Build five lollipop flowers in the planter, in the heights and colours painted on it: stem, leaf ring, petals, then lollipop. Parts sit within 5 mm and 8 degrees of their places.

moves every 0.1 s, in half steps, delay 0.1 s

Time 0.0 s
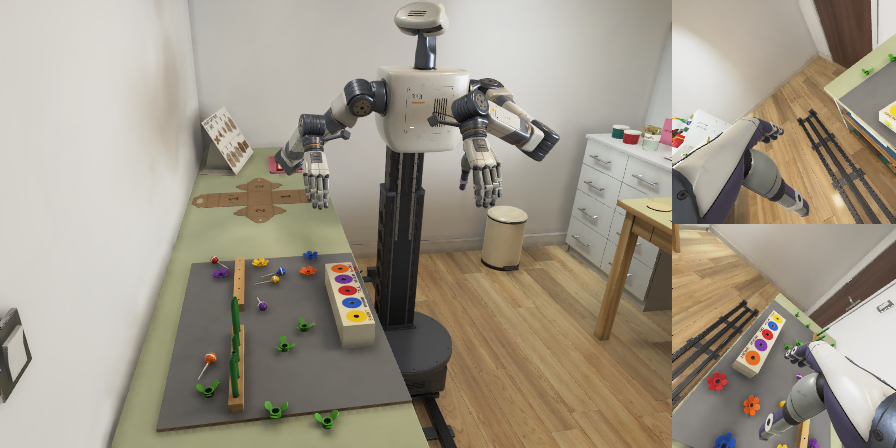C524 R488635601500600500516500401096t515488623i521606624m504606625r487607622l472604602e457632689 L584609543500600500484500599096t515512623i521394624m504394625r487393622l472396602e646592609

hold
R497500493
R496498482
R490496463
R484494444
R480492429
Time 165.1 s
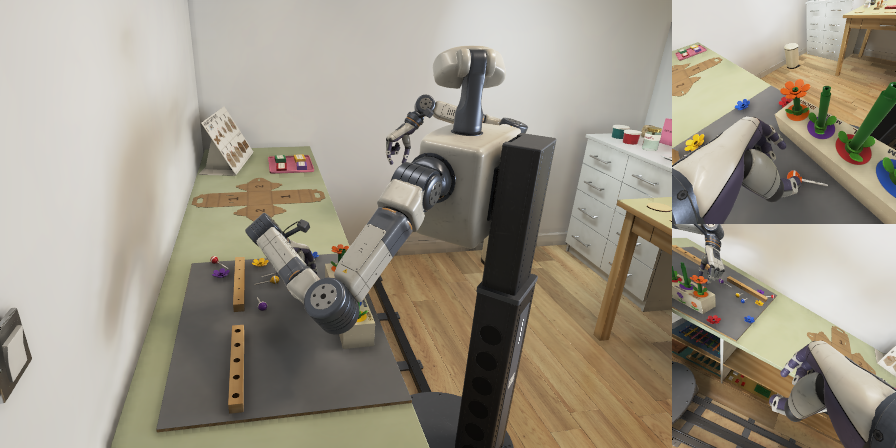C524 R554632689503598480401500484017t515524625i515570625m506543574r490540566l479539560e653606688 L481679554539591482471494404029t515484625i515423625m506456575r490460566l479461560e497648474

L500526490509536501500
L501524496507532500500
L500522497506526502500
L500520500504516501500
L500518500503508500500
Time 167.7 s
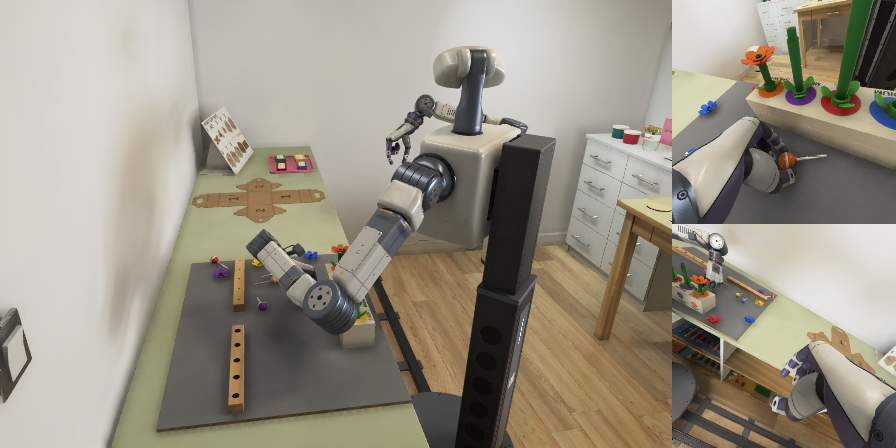C524 R554632689503598480401500484017t515524625i515570625m506543574r490540566l479539560e653606688 L481695552527593474446493416010t515470624i515433625m506456572r490460564l479461558e496652479

L500480500502502504500t500492498m500500497r500500497l500500498
L503464500510506510500m500500497r500500497l500500498
L504446498520510517500
L507430497528516523500m500500497r500500497l500499498
L510420500536520526500e516474460
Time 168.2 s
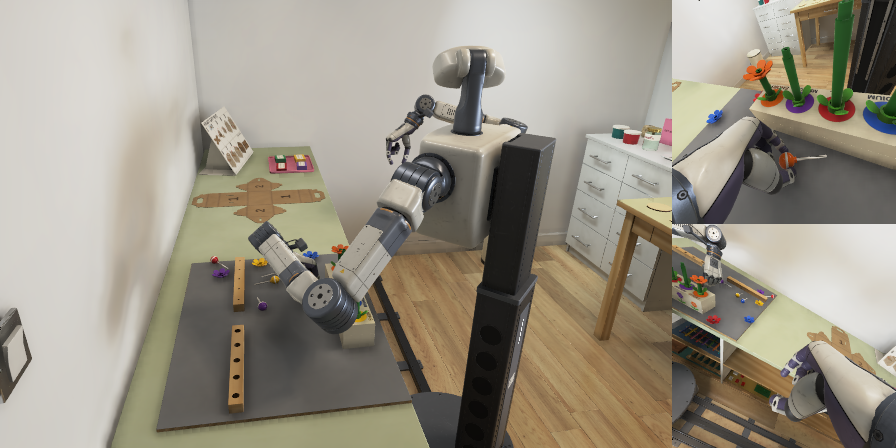C524 R554633689503598480401500484017t515524625i515570625m506543574r490540566l479539560e653606688 L481688553520596480443495418010t515470624i516434625m506456568r490460560l479461554e497649476

L513418502540522526500t501492498m500500497r500499498l500499498e522480462
L515422503544524524500e527488465
L518424506544526524500e530498475
L519430508544526522500m500499499r499499499l500499499
L521434512545528520500
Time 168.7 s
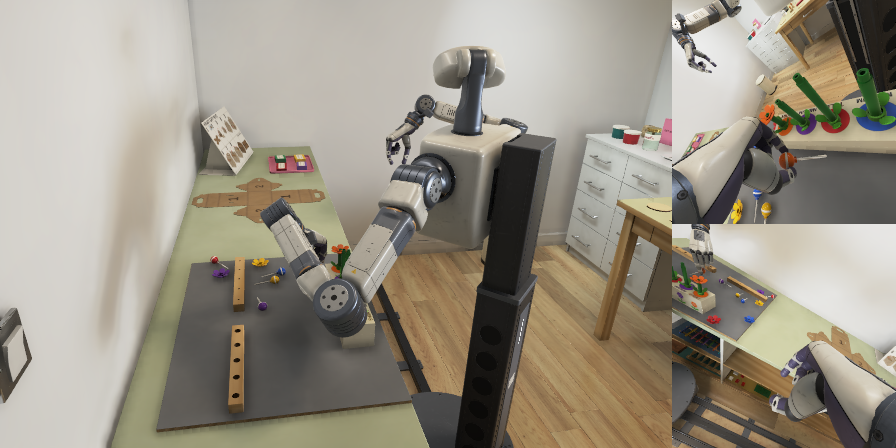C524 R554632689503598480401500484017t515524625i515570625m506543574r490540566l479539560e653606688 L484667554495599514427507432010t515470624i516434625m506456565r491459557l479459552e502645466

L523438516547530517500
L525440520546530516500
L528444523547530514500
L532450528545532513500
L537456534546532511500
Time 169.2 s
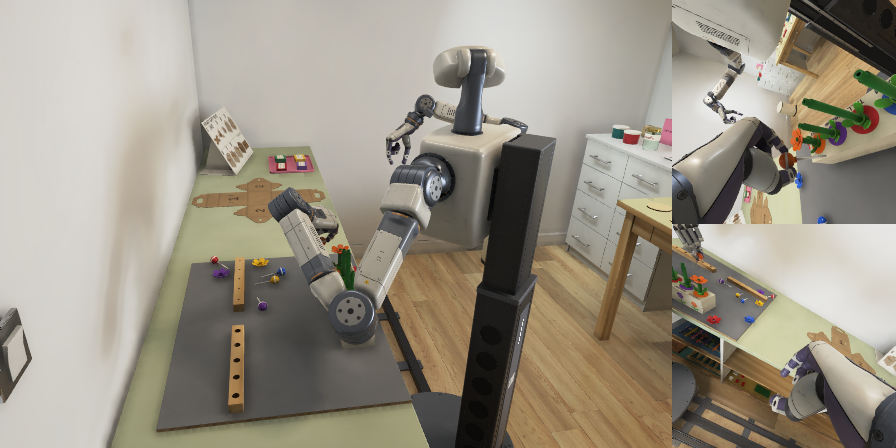C524 R554632689503598480401500484017t515524625i515570625m506543574r490540566l479539560e653606688 L490650560489583555411516458010t515470624i516434625m506455564r490458557l478458551e509652468

L540466541545532510500
L538478540537528507500
L531492532526520504500
L522504521518512503500
L513510512512508501500
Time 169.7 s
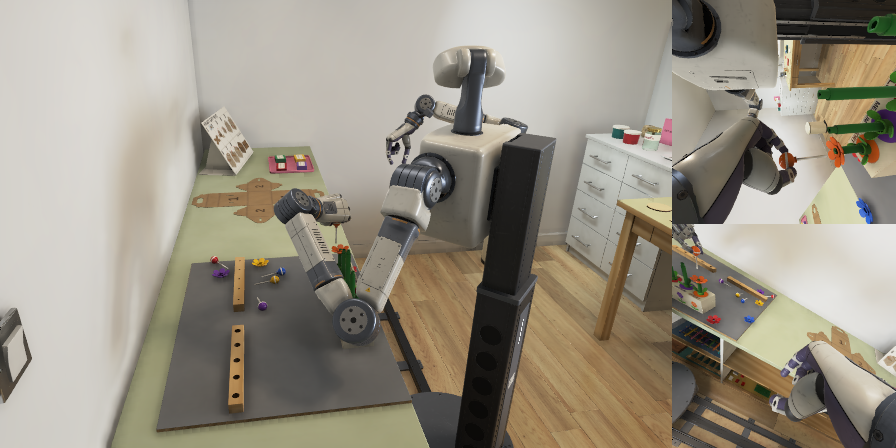C524 R554633689503598480401500484017t515524625i515570625m506543574r490540566l479539560e653606688 L499641571501558581402518488010t515470624i516434625m506455564r490458557l478458551e511662478

L507512507509508501500
L504514505507506500500
L502514501504504501500
L502514501503502500500
L500512500
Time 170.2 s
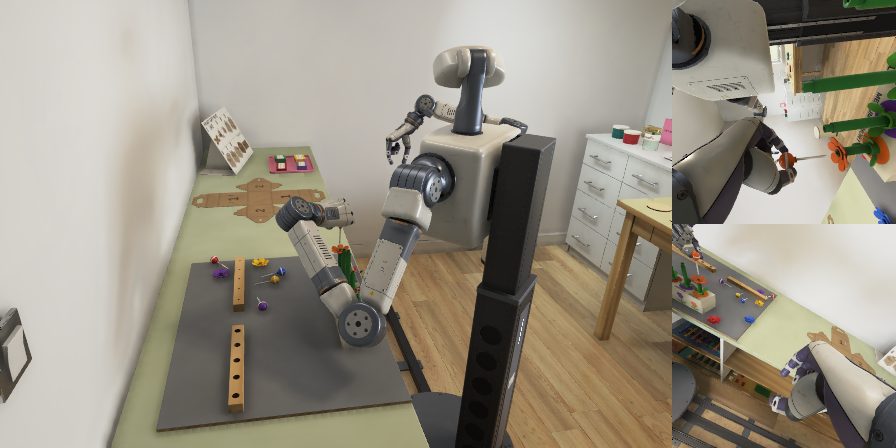C524 R554633689503598480401500484017t515524625i515570625m506543574r490540566l479539560e653606688 L502644573505551586402518495010t515470624i516434625m506455564r490458557l478458551e515665480

L500510500
L500506500
L500504500
hold
hold
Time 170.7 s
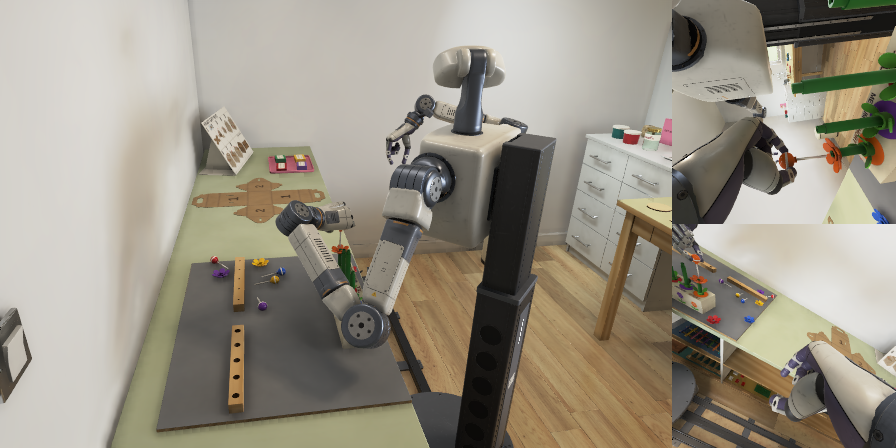C524 R554632689503598480401500484017t515524625i515570625m506543574r490540566l479539560e653606688 L502646573506551586402518496010t515470624i516434625m506455564r490458557l478458551e516666480

hold
L500502500
L500506500501500496500
L500510500
L500512500500500497500
L500512500
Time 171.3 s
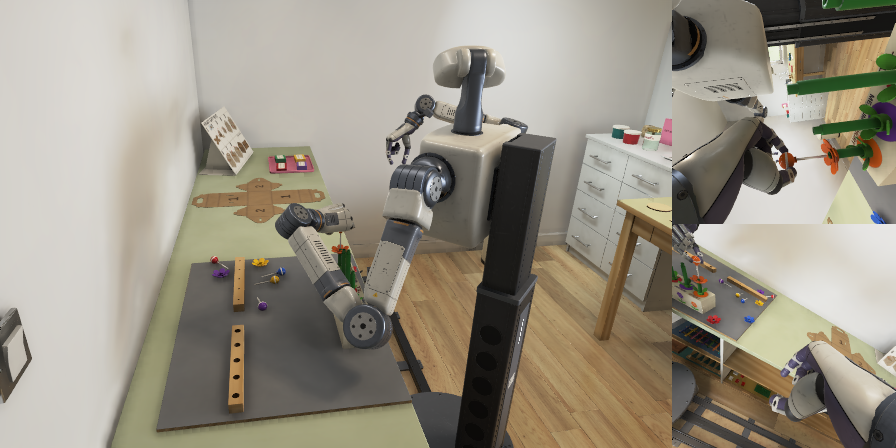C524 R554632689503598480401500484017t515524625i515570625m506543574r490540566l479539560e653606688 L502648573507551586402520496010t515470624i516434625m506455564r490458557l478458551e518666480

L500512500
L500510500
L500506500
hold
hold
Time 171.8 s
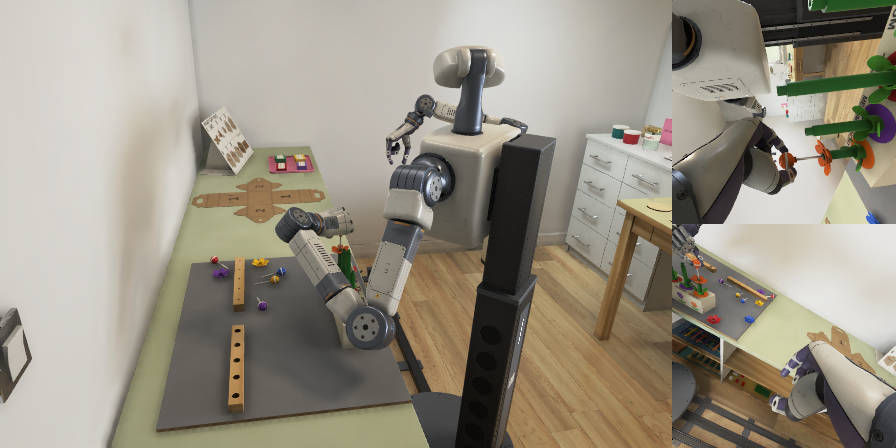C524 R554632689503598480401500484017t515524625i515570625m506543574r490540566l479539560e653606688 L502650573507551586402520496010t515470624i516434625m506455564r490458557l478458551e519667480

L499512502
L499526502
L500536500
L500540500
L500534500
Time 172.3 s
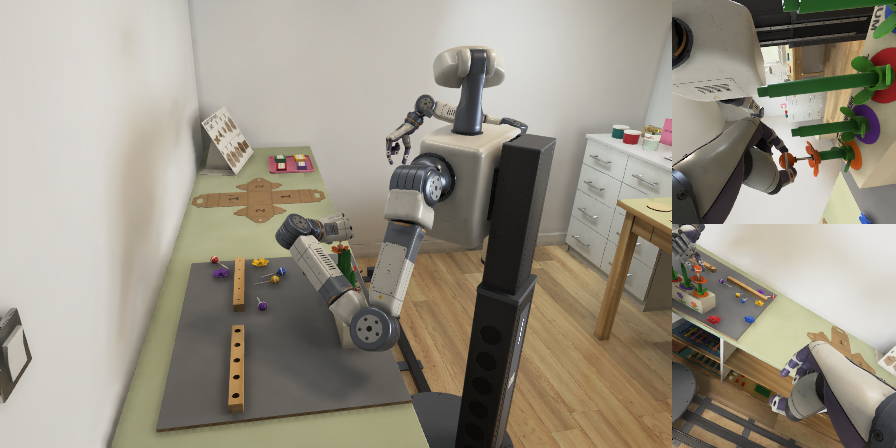C524 R554632689503598480401500484017t515524625i515570625m506543574r490540566l479539560e653606688 L502656573507551586402520496010t515470624i516434625m506455564r490458557l478458551e522667480

L500526500
L498516499
L500508500
L500504500
hold
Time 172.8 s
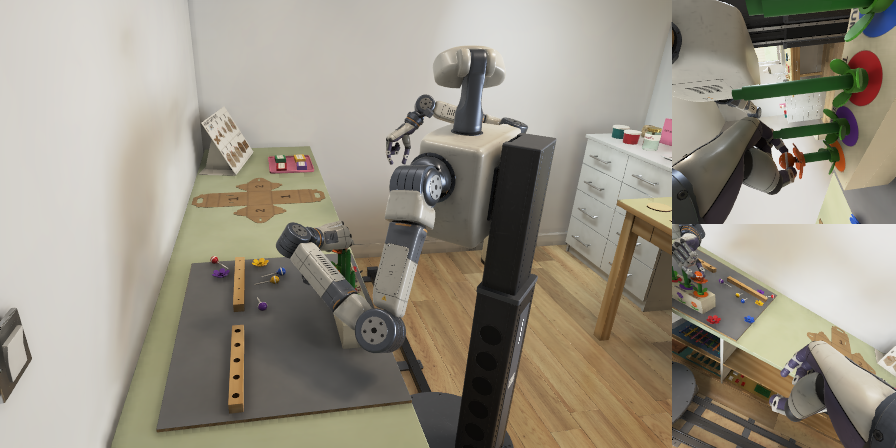C524 R554632689503598480401500484017t515524625i515570625m506543574r490540566l479539560e653606688 L502661573507551586402520496010t515470624i516434625m506455564r490458557l478458551e525668480

hold
hold
L500498500t501496499i500504499
L500496500t500501500i500501500
L498494499t500502500i500498500
L497492500t500504500i501496500
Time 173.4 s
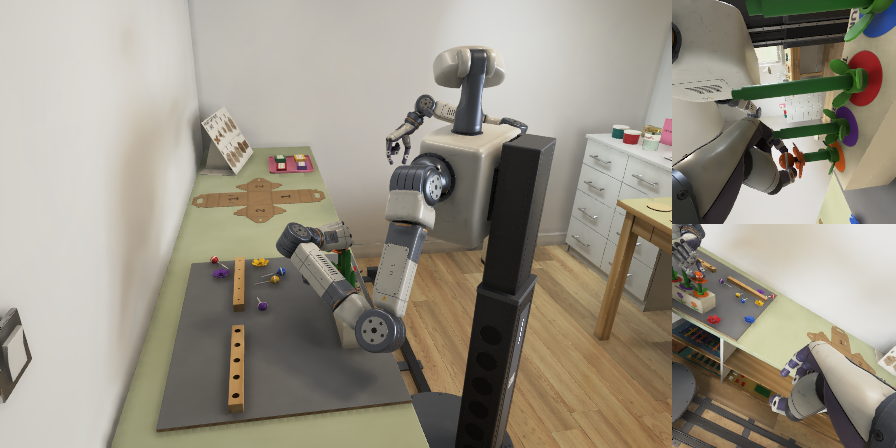C524 R554632689503598480401500484017t515524625i515570625m506543574r490540566l479539560e653606688 L502661573507551586402520496011t515470624i515433625m506455564r490458557l478458551e525668480

L497488500t500512500i500489500m500501503r500500502l500501501
L497486500t500520500i500482500m500501506r500500504l500502504
L497484498498498499500i499486500m500500506r500501503l500501503
L495480494498496499500m500500506r500501506l501501506
L488476482494490498500t500503500m500500505
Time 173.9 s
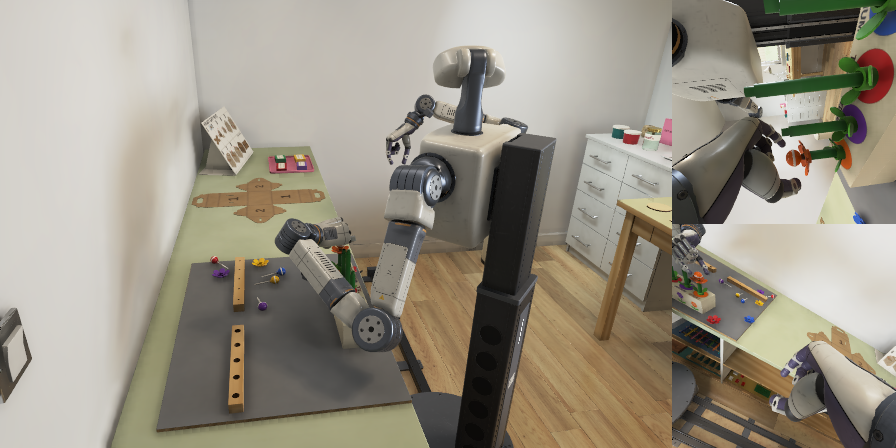C524 R554633689503598480401500484017t515524625i515570625m506543574r490540566l479539560e653606688 L501658573507551586402520495037t515489625i515416626m506456569r490459560l478460554e523668480

L481474469490484497500r500500505l501501504
L458472452482472494500r500500502
L433474442474460491500
L413478450472454487500r500500501
L399484469471452486500
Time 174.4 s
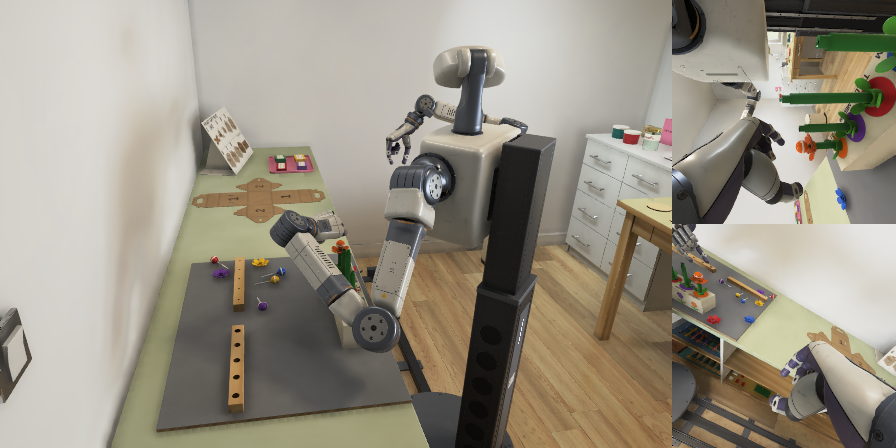C524 R555632689503598480401500484017t515524625i515570625m506543574r490540566l479539560e653606688 L492651563493562578406522474041t515492625i515414626m506456574r490459565l479461559e521662473

L393490492472452485500
L388492508471450482500
L389494524474450479500
L391498535472450477500
L394502542474450474500
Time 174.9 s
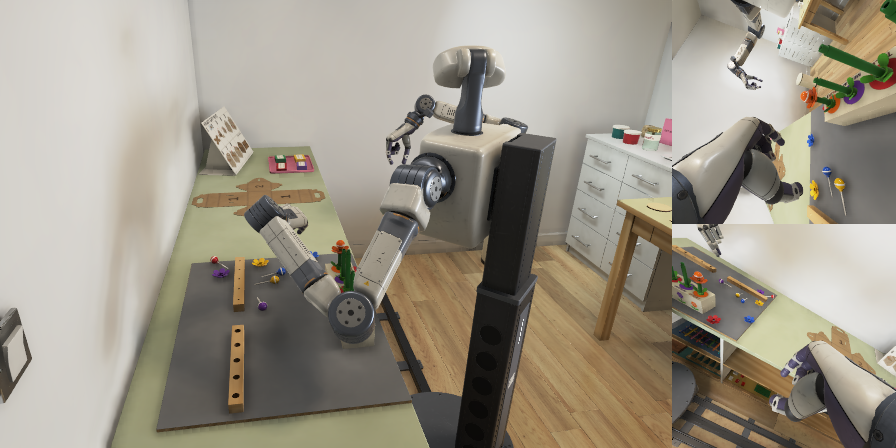C524 R555632689503598480401500484017t515524625i515570625m506543574r490540566l479539560e653606688 L464649560476582552431523431041t515492625i515414626m506456574r490459566l479461559e506651470

L396504548477450474500
L396506556479450470500
L398510560482450470500
L400516564483450468500
L403524566486452468500
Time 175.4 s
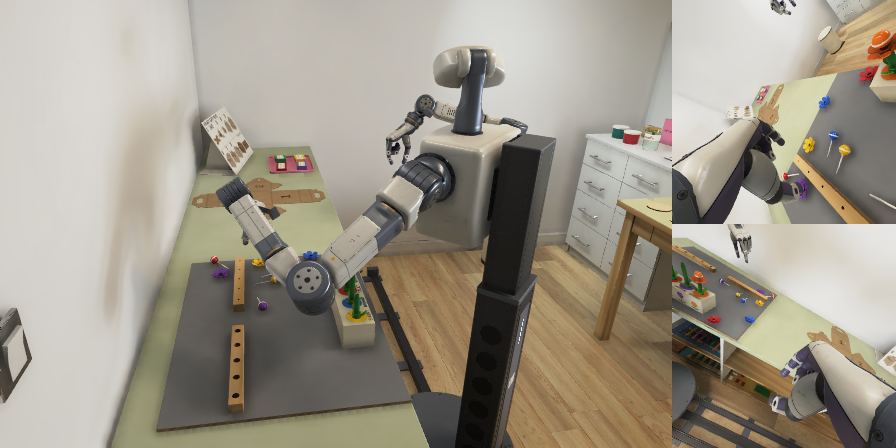C524 R555632689503598480401500484017t515524625i515570625m506543574r490540566l479539560e653606688 L437651571483596524474519405041t515492625i515414626m506456574r490459566l479461559e484640482

L408534567489454467500
L413544566492456467500
L424562561495458466500
L438582552498458469500
L457600536501460468500
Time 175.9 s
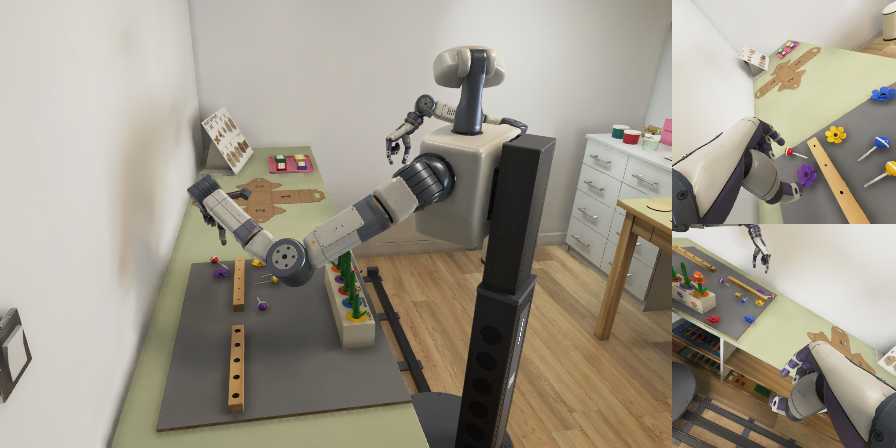C524 R554632689503598480401500484017t515524625i515570625m506543574r490540566l479539560e653606688 L414661586507599512519511402041t515492625i515414626m506456574r490459566l479461559e472639507

L475608521502462470500
L490598510502470477500
L498582506503478482500
L500558503503486490500
L502538501502492494500
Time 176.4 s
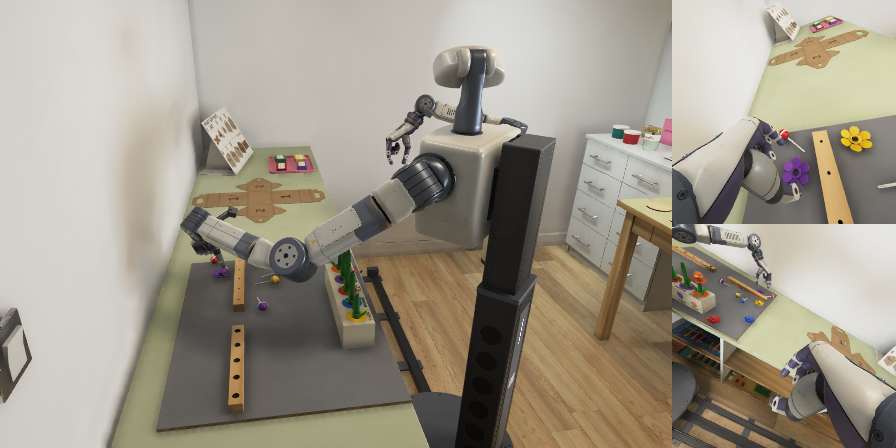C524 R554632689503598480401500484017t515524625i515570625m506543574r490540566l479539560e653606688 L408684592526595519549504413041t515492625i515414626m506456574r490459566l479461559e474645518

L502522501
L500512500
hold
hold
hold
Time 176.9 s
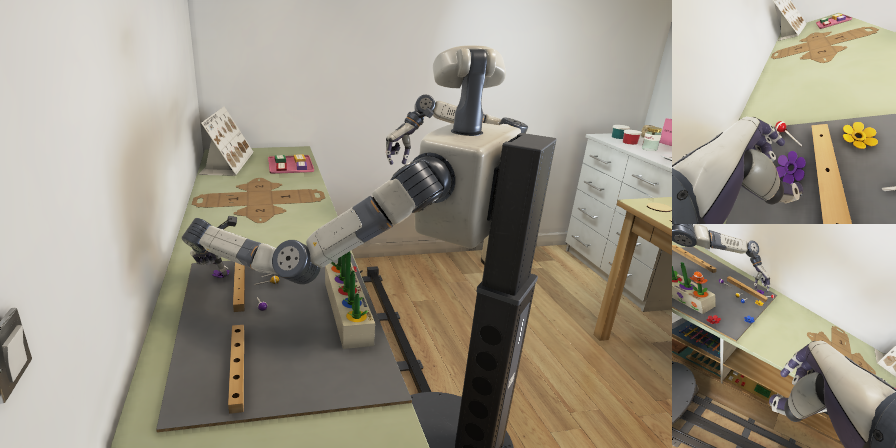C524 R554632689503598480401500484017t515524625i515570625m506543574r490540566l479539560e653606688 L408690592528594521552503415041t515492625i515414626m506456574r490459566l479461559e475646519

L500510500500498503500t500496500i500505500
L500522497
L500526497
L500522500t500497500i500505500
L502514501t500497500i500505500
L500508500t500497500i500505500
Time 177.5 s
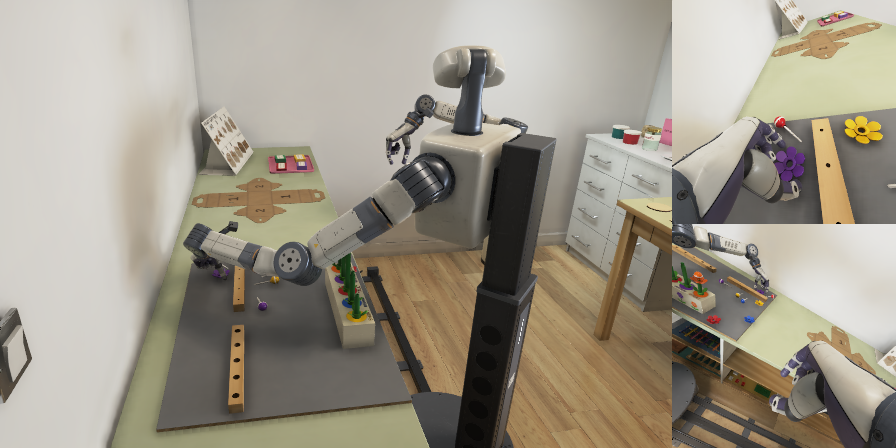C524 R554632689503598480401500484017t515524625i515570625m506543574r490540566l479539560e653606688 L408694591527594521553504415035t515488625i515420626m506456574r490459566l479461559e476648519

L500504500t500496500i500505500
Li500506500
Lt499496500i500506500
Lt499495500i500506500
Lt499496499i500503499
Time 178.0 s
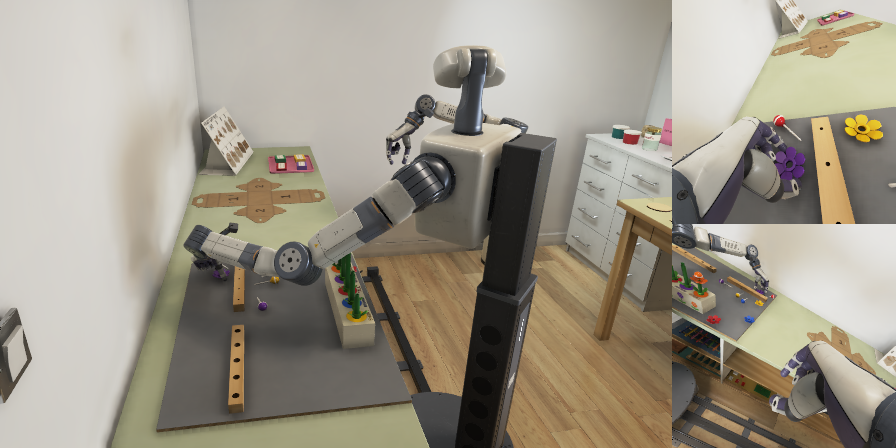C524 R555632689503598480401500484017t515524625i515570625m506543574r490540566l479539560e653606688 L408695591527594521553504415029t516487625i515428626m506456574r490459566l479461559e476648520

Lt500491499i501507498m500500498r500500498l500499498
Lt500490499i501507498m500500497r500500497l501500497
L500500500i501507499m500500497l501500497
L500494500m500500497r500500497l501500497
L502482501500502500500m500500497r500500497
L503464500500504500500i501508499m500500497l500500498
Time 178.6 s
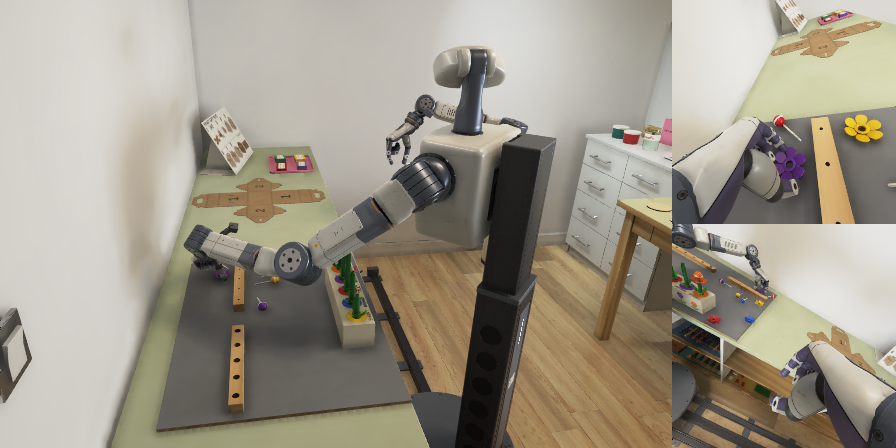C524 R554633689503598480401500484017t515524625i515570625m506543574r490540566l479539560e653606688 L408695591527594521553504415027t515485625i515429625m506456571r490460563l479461556e476648519

L510444497500508500500m500500497r500500497l500500498
L519424494500514500500t501494499i501506499m500500497l500499498
L534416490500518500500t501495499i500504499r500499498l500499499
L551414485500522500500m500499500r500499500l500499500
L566420476501524498500i500505499m500500501l500500501
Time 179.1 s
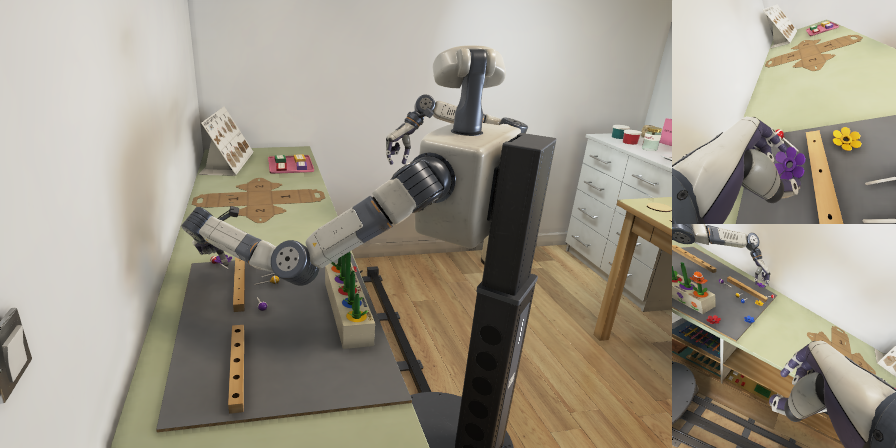C524 R554632689503598480401500484017t515524625i515570625m506543574r490540566l479539560e653606688 L412679590528594518545504411028t515485624i515429626m506456566r490459559l479460553e475645515

L579426473501524498500t500494500i501506499
L586436473500524497500t500493500i501507499
L591444472498526499500i501508499m500500499r500499499l500499499
L595450470498528499500t500491499i501509498m500499498r500499498
L597456469501528498500l500499498
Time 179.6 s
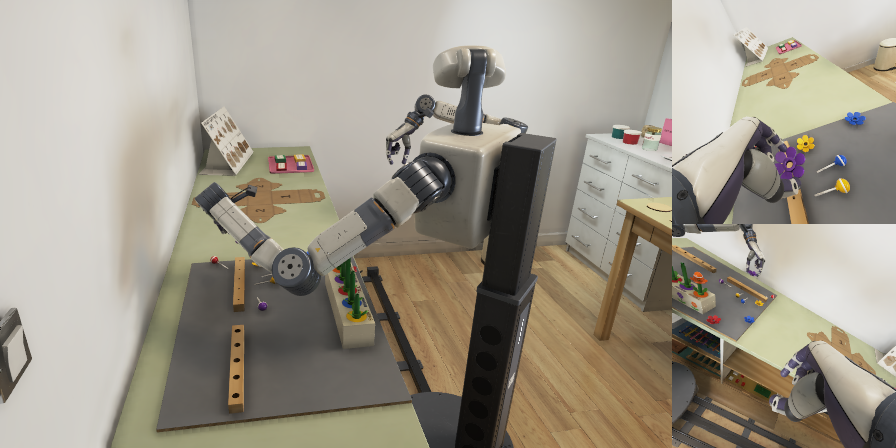C524 R554632689503598480401500484017t515524625i515570625m506543574r490540566l479539560e653606688 L432661584531594512525504403028t516485625i515429626m506456567r490459559l478460554e477644502

L599462468500526497500m500500498
L602466468500526497500r499499499
L602472468500526497500
L605476467500528497500
L605478467501528498500
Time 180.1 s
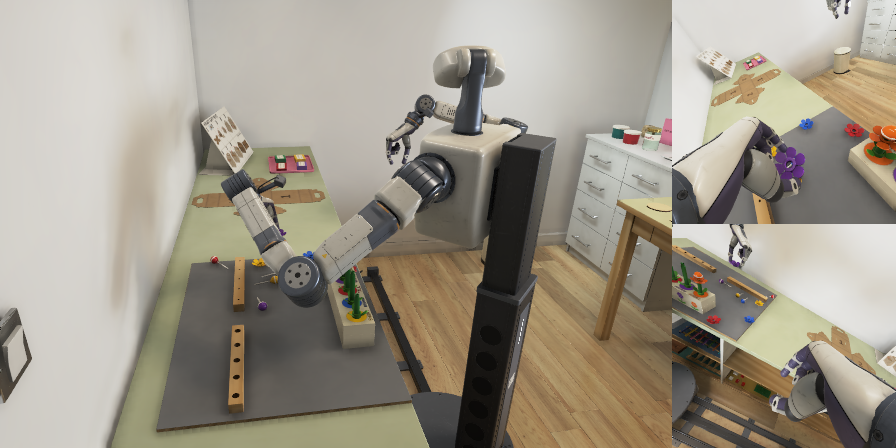C524 R554632689503598480401500484017t515524625i515570625m506543574r490540566l479539560e653606688 L458651575533594503502503400027t515485624i515429625m507456564r490457557l478459552e481643490

L605482467501526498500
L605486467500524497500
L606490466500524497500
L606496466500524497500
L605502467500522497500
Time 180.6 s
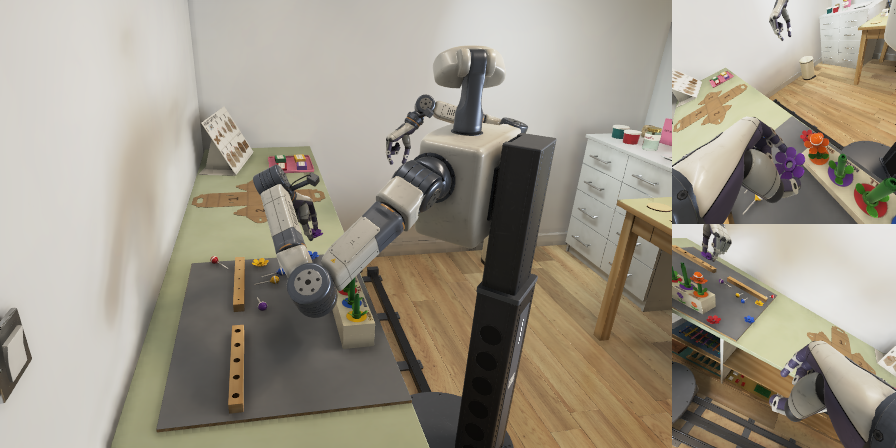C524 R554632689503598480401500484017t515524625i515570625m506543574r490540566l479539560e653606688 L485647566533594496479503402027t515485624i515429625m507456564r489457557l478459552e487642479

L589508473500518497500
L556512484500512500500
L525514493500506500500
L510512497
L503510500
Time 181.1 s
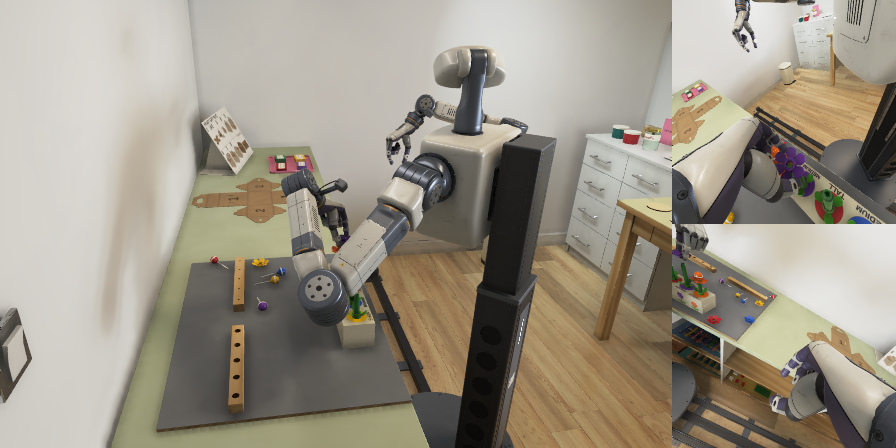C524 R555632689503598480401500484017t515524625i515570625m506543574r490540566l479539560e653606688 L504649560532594491466503406027t515485624i515429625m507456564r489457557l478459552e493643473

L500508500
L500508500
L500508500
L500506500
hold
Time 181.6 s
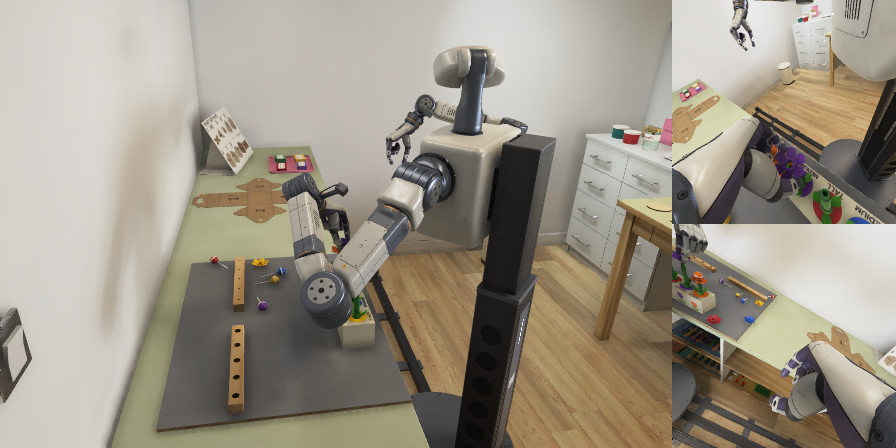C524 R555632689503598480401500484017t515524625i515570625m506543574r490540566l479539560e653606688 L504651560532594491466503406027t515485624i515429625m507456564r489457557l478459552e495643472

hold
Lt502491499r500500499
hold
hold
L500504500499500502500
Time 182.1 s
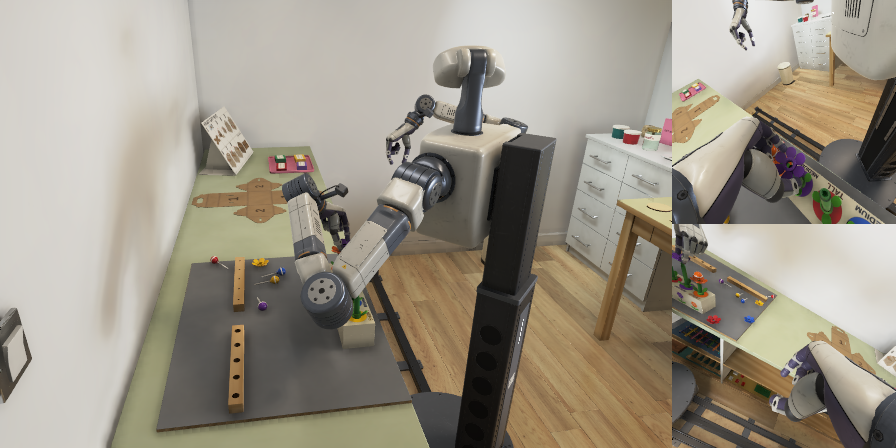C524 R554632689503598480401500484017t515524625i515570625m506543574r490540566l479539560e653606688 L504652560532594491466503406027t517485625i515429625m507456564r490457557l478459552e495643472

L500508500498500503500
L500512500498500503500
L500512500
L500512500t499491499
L500512500
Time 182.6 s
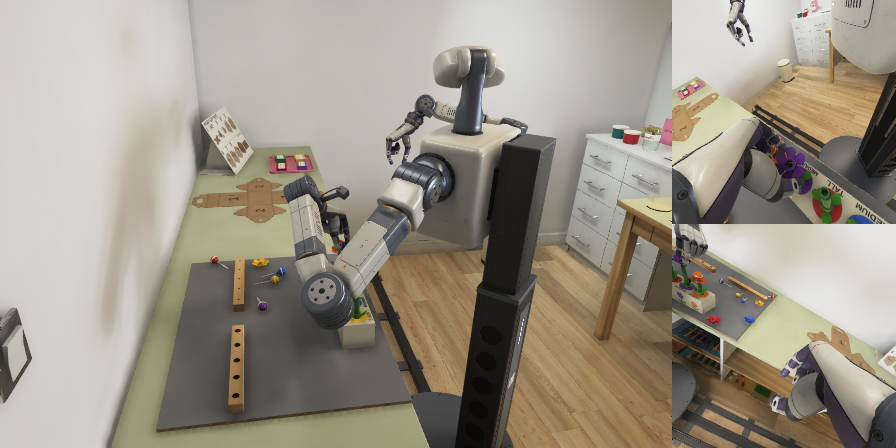C524 R554632689503598480401500484017t515524625i515570625m506543574r490540566l479539560e653606688 L504654560531595490466501406027t517485625i515429625m507456564r490457557l478459552e495644472

L500510500
L500508500
hold
hold
hold
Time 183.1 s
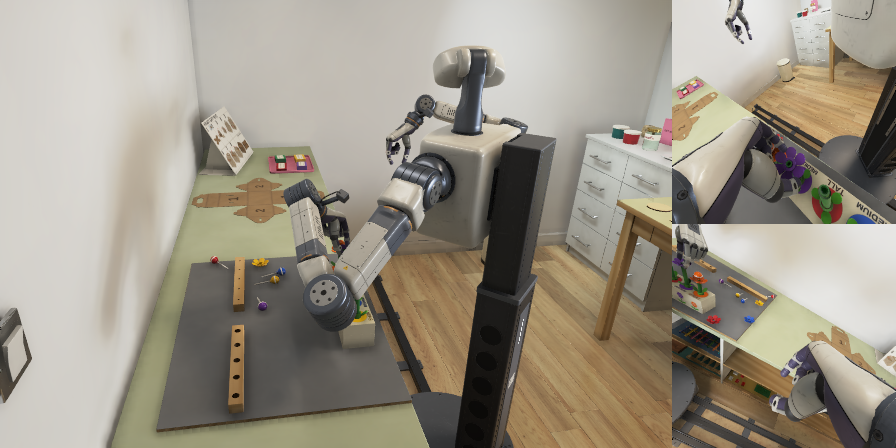C524 R554632689503598480401500484017t515524625i515570625m506543574r490540566l479539560e653606688 L504656560531595490466501406027t516485624i515429625m507456564r490457557l478459552e496644471

L500498500t500495500i500504500
L500496500t501500500i500501500
L500494500t500502500i500498500
L500492500t500504500i500496500
L500484500t499505500i500492500m500500503r500501502l500500502
L500474500t499503500i500492500m500500506r500502504l501502503
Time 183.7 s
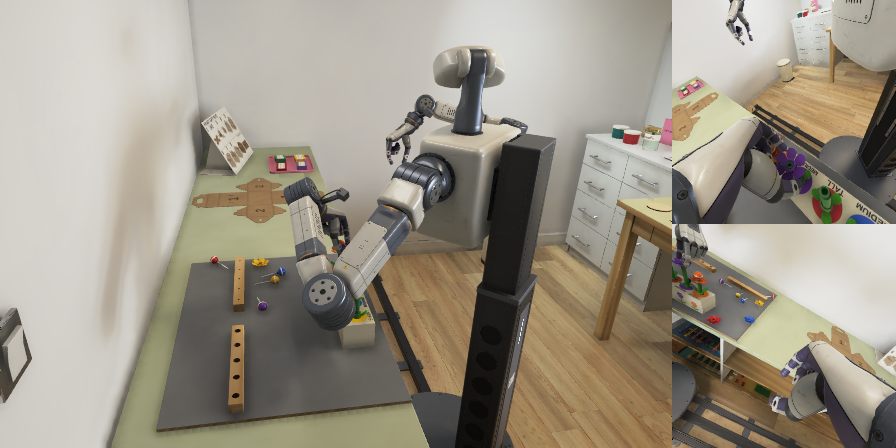C524 R554632689503598480401500484017t515524625i515570625m506543574r490540566l479539560e653606688 L504655560531595490466501406032t516488625i515426626m507456564r490457557l478459552e496644471

L500456500t499499500i500495500m500500506r500501503l501502504
L500436500t500497500m500500506r501503504l500501502
L497414500m500501505r501502504l500500502
L496400499
L488392496m500500502r500500502l501500502
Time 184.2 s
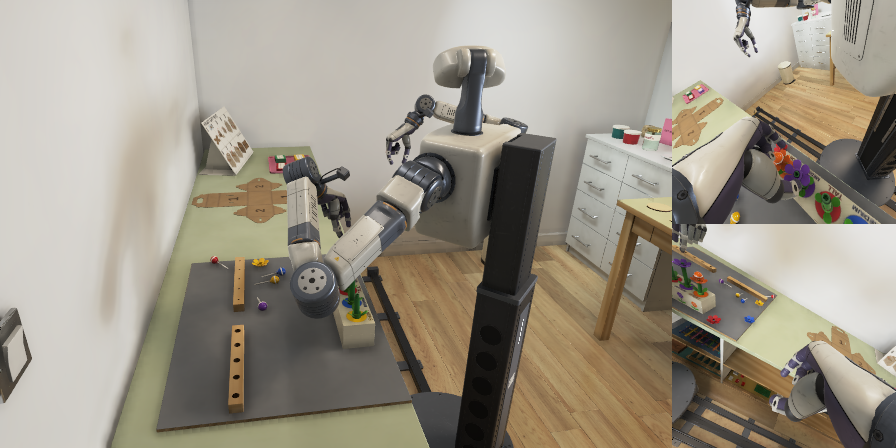C524 R554632689503598480401500484017t515524625i515570625m506543574r490540566l479539560e653606688 L504639560530595490466501406034t515488625i515419626m507457573r491461563l478460556e489639474

L479394495r499499503l501501503
L461400489
L444414485500498497500r500499501l500500502e468448514
L431436483500484497500r500499500e491442479
L426460479500468500500
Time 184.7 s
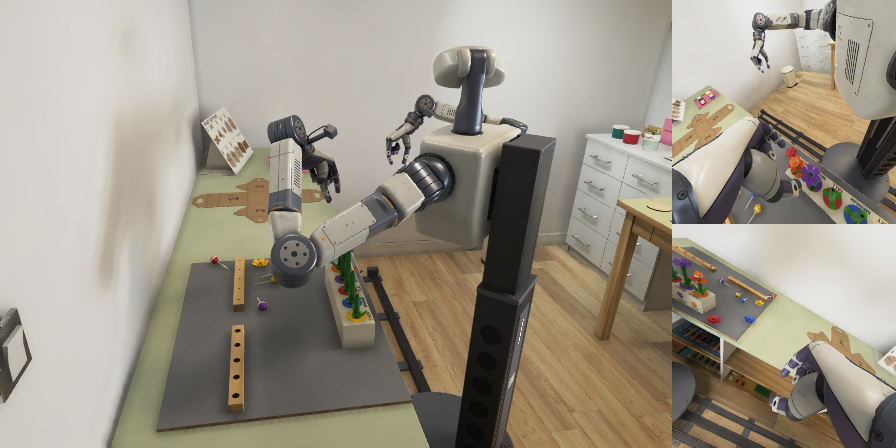C524 R554633689503598480401500484017t515524625i515570625m506543574r490540566l479539560e653606688 L495614558531594490467501406034t515487625i515419626m506456574r490460566l479461559e476625481

L430478477500452500500
L436488479498444499500
L440496481498440499500
L443502484500440500500e539494456
L447508484500442500500e527526480
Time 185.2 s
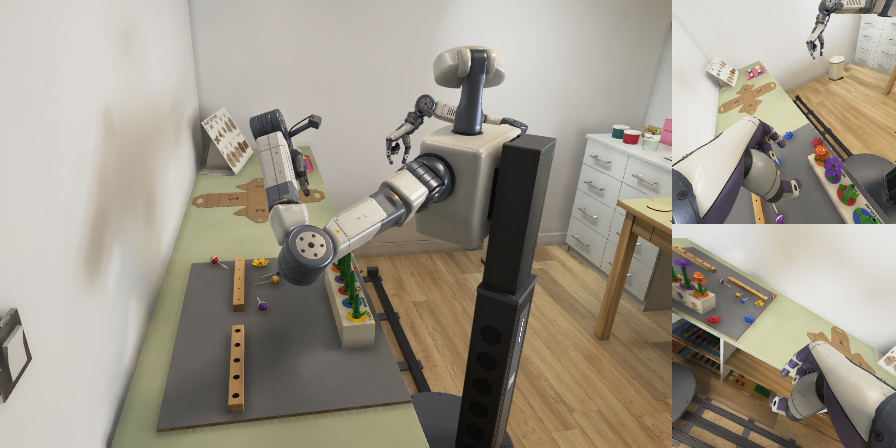C524 R554632689503598480401500484017t515524625i515570625m506543574r490540566l479539560e653606688 L478609553533594505513501401034t515487625i515419626m506456574r490460566l479461559e484614467

L448510483500440500500e518544496
L450516484500440500500
L454520484500440500500
L456524486500440500500
L461526486500442500500
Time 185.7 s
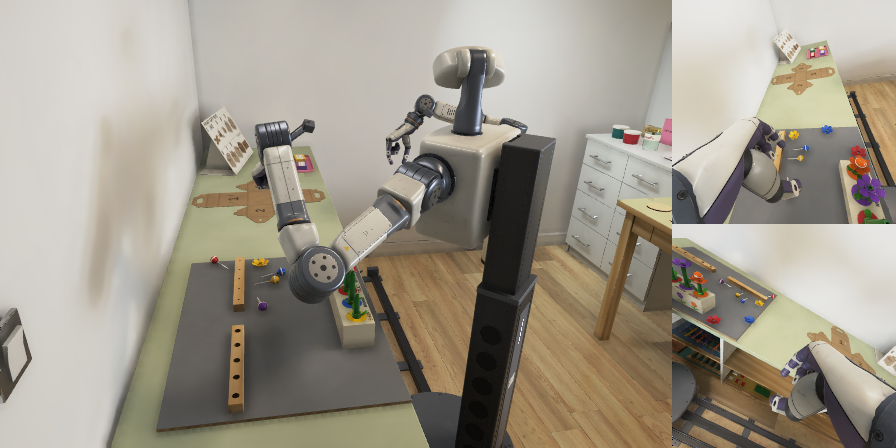C524 R554632689503598480401500484017t515524625i515570625m506543574r490540566l479539560e653606688 L464613549527594522562501422034t515487625i515419626m506456574r490460566l479461559e490624464

L462532488500442500500
L467538488500442500500
L471542489500440500500
L476544492501440498500
L480548493501440498500
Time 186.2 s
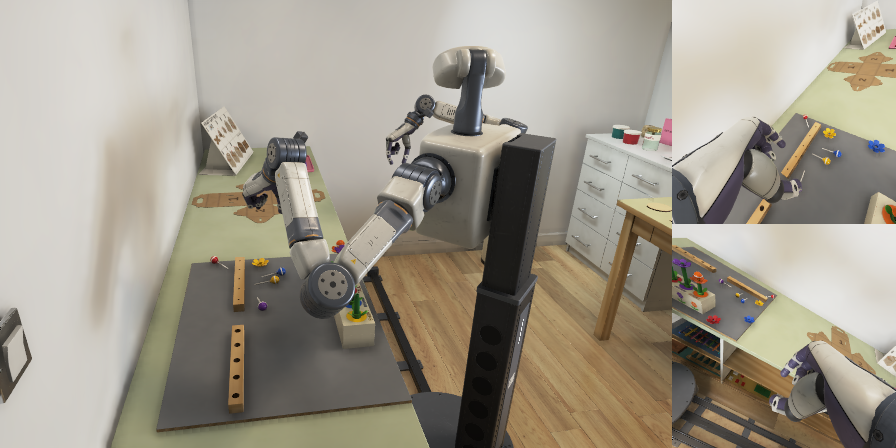C524 R554632689503598480401500484017t515524625i515570625m506543574r490540566l479539560e653606688 L455622546512593534593501464034t515487625i515419626m506456574r490460566l479461559e495633464

L482552494500440500500
L486554495500440500500
L488556496500440500500
L490560497500440500500
L491566499502442501500
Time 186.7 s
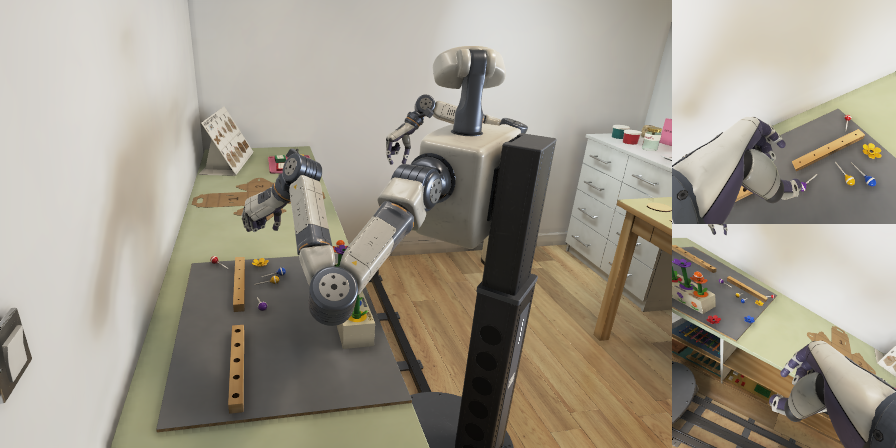C524 R555632689503598480401500484017t515524625i515570625m506543574r490540566l479539560e653606688 L450636545494593536599500517034t515487625i515419626m506456574r490460566l479461560e498635463

L494582498502446501500
L494600498500454500500
L494610498500472500500e524538508
L496610499500488500500e537532492
L498610499e543528489
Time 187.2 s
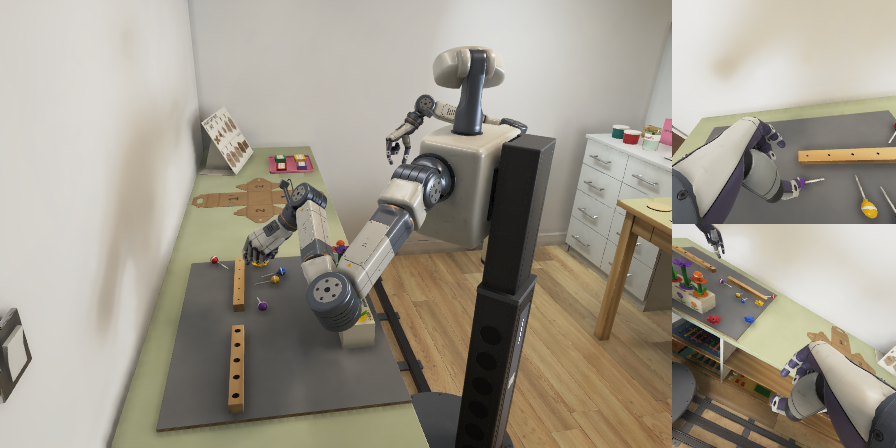C524 R554633689503598480401500484017t515524625i515570625m506543574r490540566l479539560e653606688 L448657545481593532586500552034t515487625i515419626m506456574r490460566l479461560e499640466

L500608497e550540496
L500592500
L500576500
L500554500
L500536500
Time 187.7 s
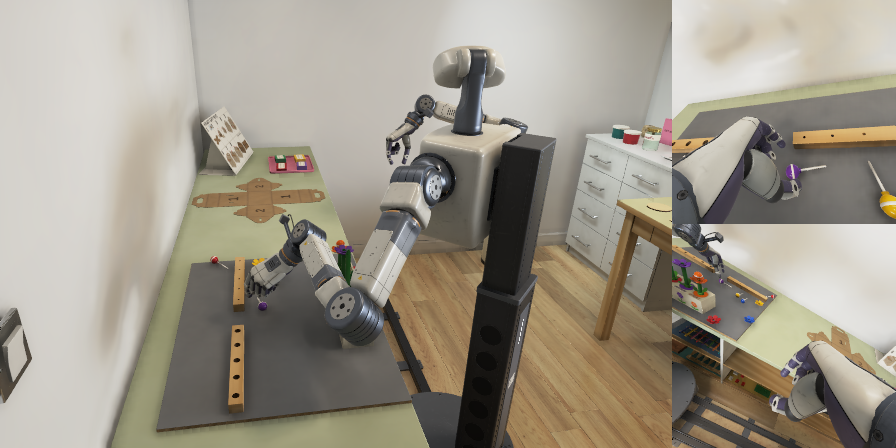C524 R554633689503598480401500484017t515524625i515570625m506543574r490540566l479539560e653606688 L448684544480593532585500553034t515487625i515419626m506456574r490460566l479461560e509649465

L500520500
L500510500
L500504500
hold
hold
hold
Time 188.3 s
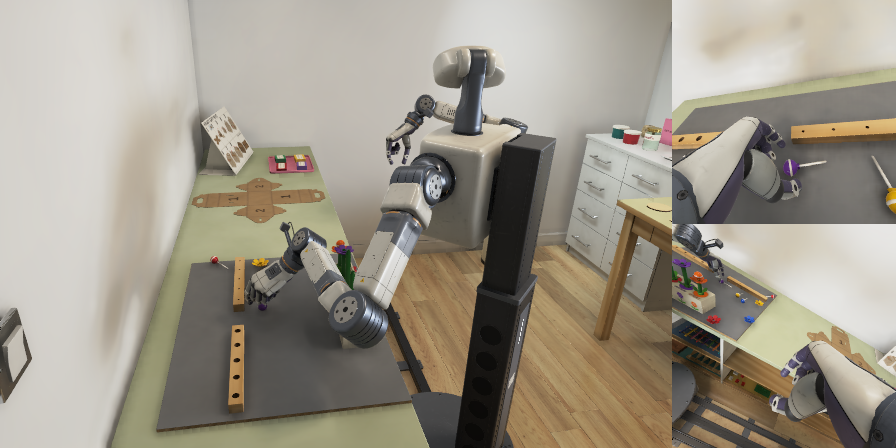C524 R554632689503598480401500484017t515524625i515570625m506543574r490540566l479539560e653606688 L448688544480593532585500553034t515487625i515419626m506456574r490460566l479461560e511651466

L503504500497502510500t500495500i500505500
L503510500494502518500
L503516500495502514500i500505500
L502520501t500496500i500506500
L500524500t500496500i500506500
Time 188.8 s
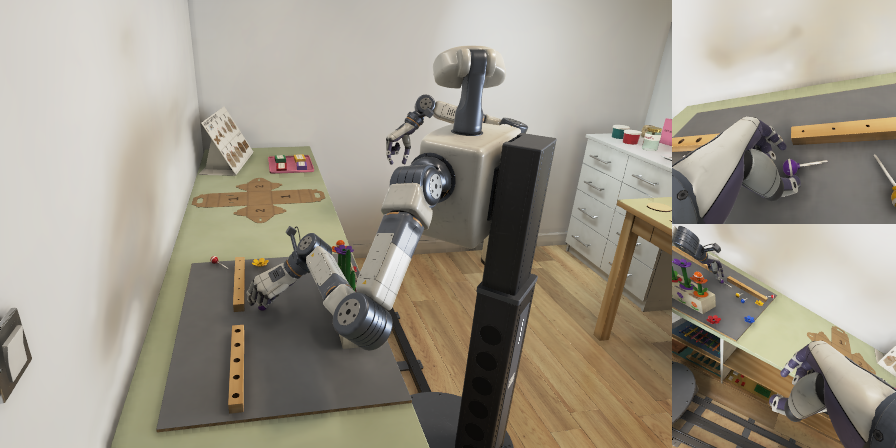C524 R555632689503598480401500484017t515524625i515570625m506543574r490540566l479539560e653606688 L448690544473592529585509551027t515483625i515424626m507456574r490460566l479461560e513652465

L500522500t500496500i500506500
L500516500t500495500i500506500
L500508500t500495500i500506500
Lt499495500i500506500
Lt499495500i500506500
